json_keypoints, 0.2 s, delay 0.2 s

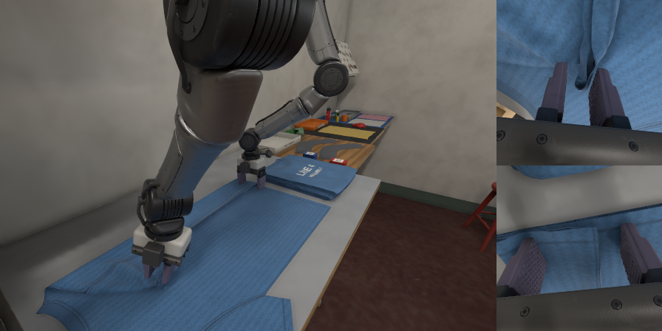R 124 -210 819, -3 0 -100, -100 0 3, 78. L 3 286 848, 19 10 -98, -86 -46 -22, 26. Base. Camera -372 499 1232, 54 -75 -37, -81 -58 0
{"right": {"points": [127.2, -209.7, 938.7, 172.6, -210.2, 817.3, 74.5, -210.0, 820.3]}, "left": {"points": [-19.5, 273.6, 965.3, -16.3, 275.5, 843.3, 23.1, 296.4, 853.2]}, "base": [0.0, 0.0, 0.000]}

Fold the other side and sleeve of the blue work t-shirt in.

{"right": {"points": [127.4, -209.7, 938.2, 172.5, -210.2, 816.7, 74.4, -210.0, 819.9]}, "left": {"points": [24.6, 270.2, 983.2, 15.7, 264.8, 862.1, 48.5, 283.0, 864.7]}}
